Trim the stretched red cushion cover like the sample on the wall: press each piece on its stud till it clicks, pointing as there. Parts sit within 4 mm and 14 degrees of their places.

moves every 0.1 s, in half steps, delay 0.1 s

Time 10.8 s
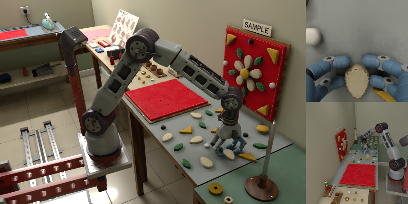C529 R562689472500600500597500524018t518482631i518516631m482527631r482472631e484581498

Rt500507497i500488494m500486495r500514495
Rr500513495
Rt500503499i500496498
Ri500499500
R500494500
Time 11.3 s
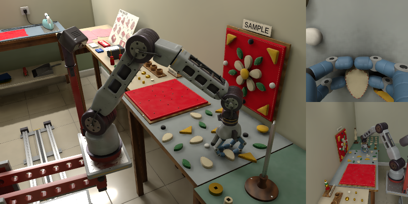C529 R562689472500600500597500524000t518488627i518504625m482525630r482474630e484581498

R500480500t500499500
R497462503500498500500
R495446506500494500500
R485448524500480500500
R470462545500460500500
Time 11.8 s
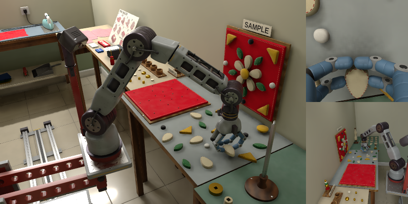C529 R561681472500600500597500526001t518487627i518504625m482525630r482474630e480579499

R453480573500442500500
R438492594500432500500
R429498607500426500500
R425500612502424501500
R424500614502426501500
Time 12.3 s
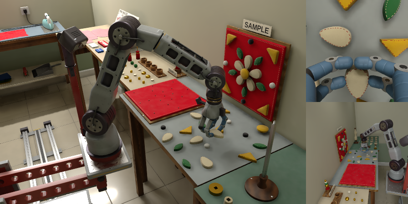C529 R548676493501600500570500571001t518487627i518504625m482525630r482474630e465570509

R423500615502426501500
R424498614502424501500
R424498614502424501500
R426500615502426501500
R426500615502426501500
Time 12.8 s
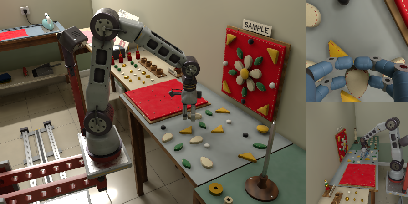C529 R527676523501600500507500600001t518487627i518504625m482525630r482474630e446565518

R426500615502426501500
R424498616502426501500
R427500613502426501500
R428500609502424501500
R436502595502432501500
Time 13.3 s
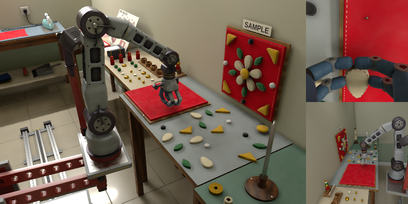C529 R507676554501600500442501581001t518487627i518504625m482525630r482474630e434563520

R450504576502442501500
R469508550502460501500
R487512525502480501500
R497512510502492501500
R500506503
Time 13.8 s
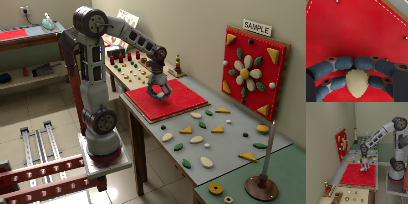C529 R495678571501600500412501547001t518487627i518504625m482525630r482474630e433563522

hold
hold
R500502500
R498512496
R495522493
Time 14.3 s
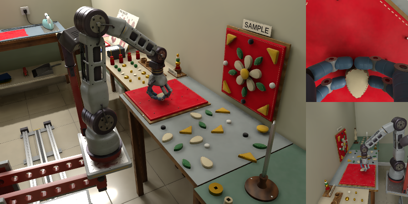C529 R495679571500600500411500546001t518487627i518504625m482525630r482474630e434563523

R497522495
R497520497
R500526500
R500532500
R500524500
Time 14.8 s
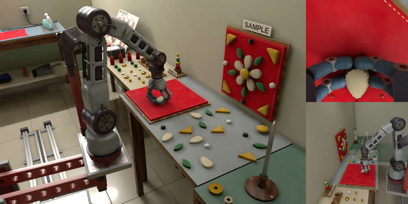C529 R494684570500600500411500546001t518487627i518504625m482525630r482474630e436564524

R498516499m500488498
R498502499
R498488499
R500488500m500488497
R500494500
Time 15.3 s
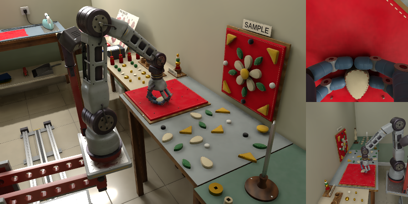C529 R495684570500600501411500546001t518487627i518504625m482525629r482474629e436564524

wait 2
R499502502
Rt500495502i500507503m500493498r500508498
R500492500t500487504i500519506m500502501r500499501
R501478498499502502500t500481505i500527507m500508503r500493503
R506466487499510502500i500523505m500509503r500492503
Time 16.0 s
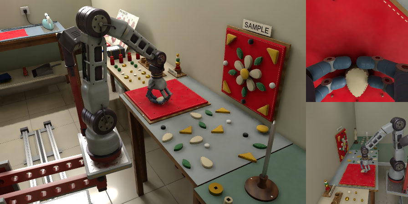C529 R495683570500600500411500546013t518482629i518511628m482525630r482474630e435563524

R511460471500520500500r500493502
R523472441500538500500m500503500r500497500
R535490414500554500500t500499500
R542500390500564500500
R547500375498566499500
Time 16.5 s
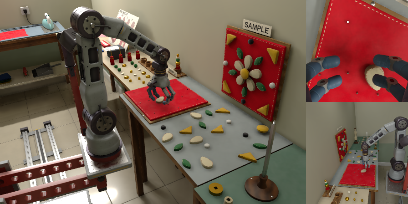C529 R499676558499600500427499568050t518467633i518533633m482533633r482466633e430563519

R549500369498566499500
R550500370498568499500
R552500369497568500500
R550502367497566500500
R550502367497566500500
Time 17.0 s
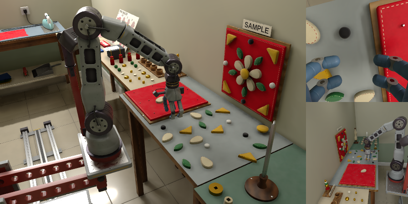C529 R512675524500600501480499598051t518467633i518533633m482533632r482466632e433563517

R552500369497568500500
R552502369497568500500
R552502369496568499500
R552502369496568499500
R552502369498566499500
